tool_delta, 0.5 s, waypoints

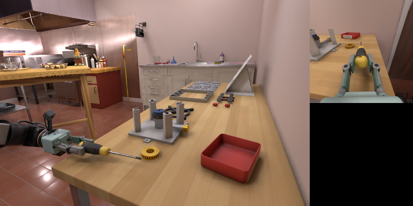R -228 269 463, 95 5 -32, -32 0 -95, 32. Base. Camera 311, -1 28 96, 100 4 0

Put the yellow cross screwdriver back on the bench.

R474500501500499500468
